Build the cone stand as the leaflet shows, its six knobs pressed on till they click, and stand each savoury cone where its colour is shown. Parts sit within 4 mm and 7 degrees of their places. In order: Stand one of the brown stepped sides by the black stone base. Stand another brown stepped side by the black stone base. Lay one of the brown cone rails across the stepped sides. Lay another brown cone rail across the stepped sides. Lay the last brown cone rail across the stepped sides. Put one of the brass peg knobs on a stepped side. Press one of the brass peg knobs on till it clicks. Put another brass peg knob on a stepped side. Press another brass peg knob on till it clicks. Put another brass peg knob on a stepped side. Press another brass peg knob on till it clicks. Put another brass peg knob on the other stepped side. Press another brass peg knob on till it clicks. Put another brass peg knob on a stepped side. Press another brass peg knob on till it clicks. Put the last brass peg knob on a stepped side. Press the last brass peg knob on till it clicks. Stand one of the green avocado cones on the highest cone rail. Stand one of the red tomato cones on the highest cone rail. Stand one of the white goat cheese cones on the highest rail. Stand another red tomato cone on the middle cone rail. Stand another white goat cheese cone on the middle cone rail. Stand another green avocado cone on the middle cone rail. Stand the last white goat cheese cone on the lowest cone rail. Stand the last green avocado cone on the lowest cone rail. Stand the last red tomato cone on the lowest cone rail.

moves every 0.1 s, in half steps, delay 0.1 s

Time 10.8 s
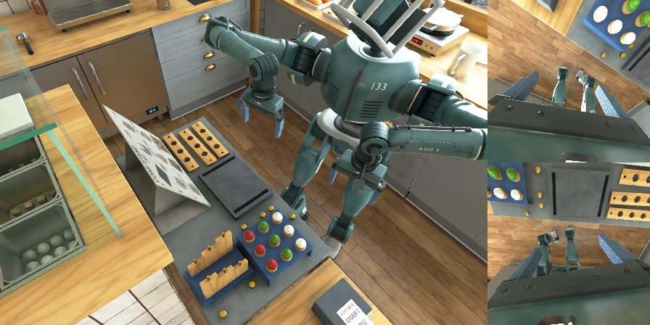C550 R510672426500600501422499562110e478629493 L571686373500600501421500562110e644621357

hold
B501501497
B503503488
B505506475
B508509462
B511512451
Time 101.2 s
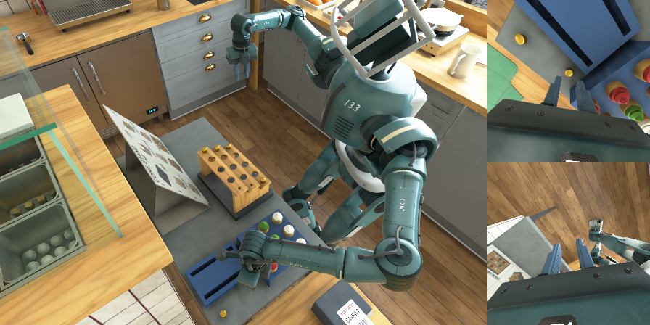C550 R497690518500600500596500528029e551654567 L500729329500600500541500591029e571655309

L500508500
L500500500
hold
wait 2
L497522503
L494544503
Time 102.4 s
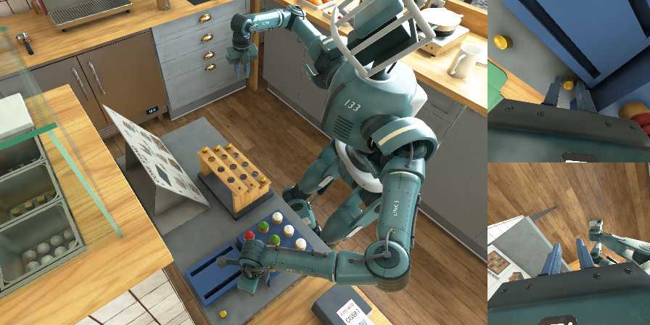C550 R497690518500600500596500528029e551654567 L500740329500600500541500591029e568660310

hold
L500500500500500500471
hold
hold
hold
hold
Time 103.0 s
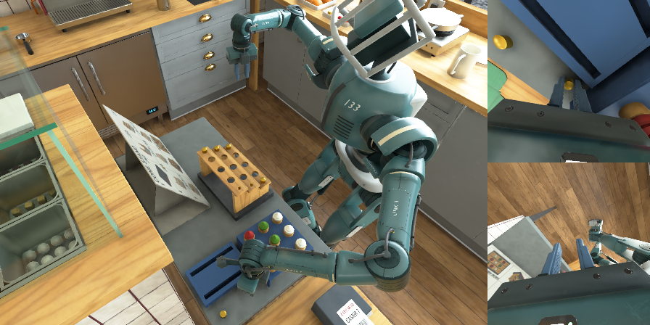C550 R497690518500600500596500528029e551654567 L500740329500600500541500591017e568660310

hold
L500486500
L500464500
L500438503e509472495
L500416506500498500500
L501412521500492500500
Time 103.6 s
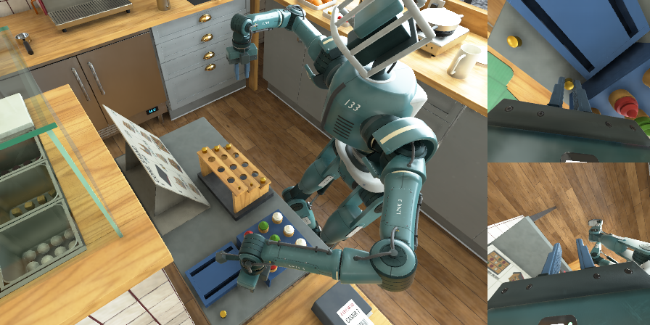C550 R497689518500600500596500528029e551654567 L500731330499600500541500591017e570657309

L502420545501486499500
L501438571500482497500
L501456588500476500500
L500468596500474500500e463480519
L502470598500472500500e458476523
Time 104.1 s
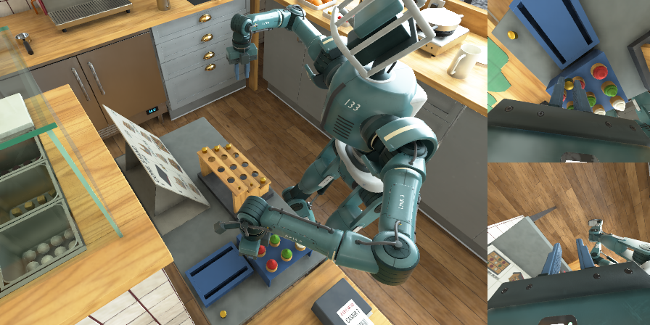C550 R497690518500600500596500528029e551653567 L500713346500600500525500597017e567651310

L503470599500472500500e454480527
L502472600503472500500e454480530
L502470600503472500500
L502470600500472500500
L502470600500472500500
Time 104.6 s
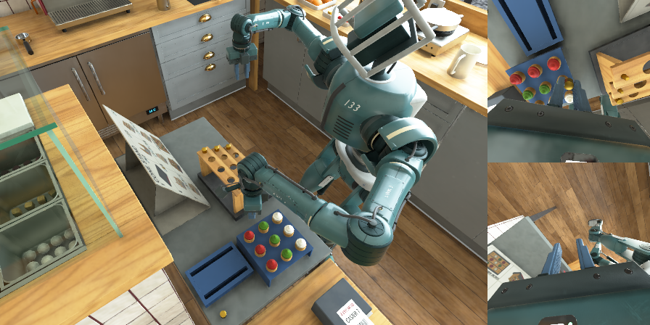C550 R497690518500600500596500528029e551654567 L501705373500600500499500600017e555645318

L503472599503472500500
L502472592501474501500
L501476579500478500500e459476550
L501488559500484500500e471482539
L502506537503490500500e481496526
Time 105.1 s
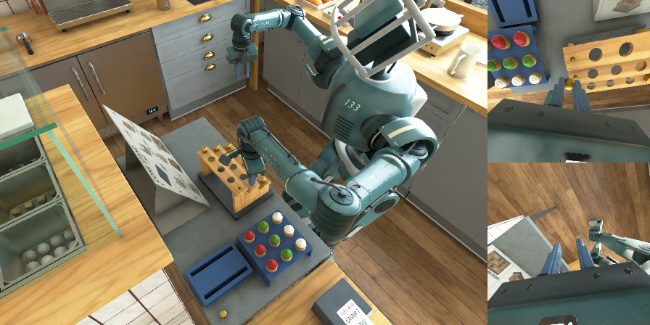C550 R497689518500600500596500528029e551653567 L502698397500600499476501597017e541639332

L501512518503494500500
L500508506
hold
L500500500
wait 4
L501526499499500499500
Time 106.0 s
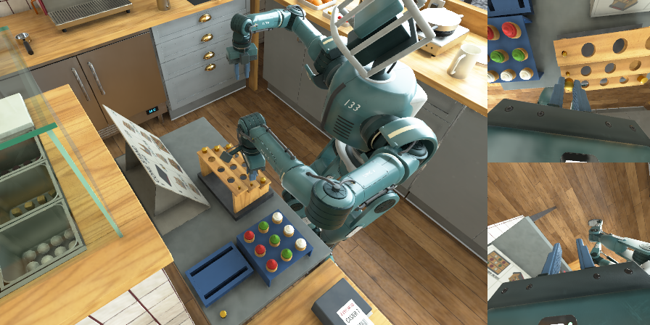C550 R497690518500600500596500528029e551654567 L502700401500600500472500596017e539639335

L504550499
L504546502
L501528501
L500518500
L500516500
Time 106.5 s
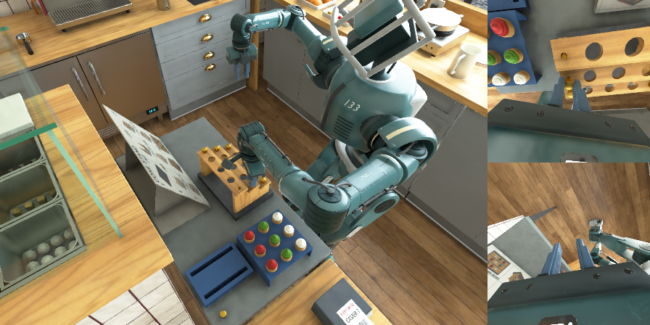C550 R497690518500600500596500528029e551654567 L502708401501600500472500596017e538643335

hold
hold
hold
L500500500500500500512
hold
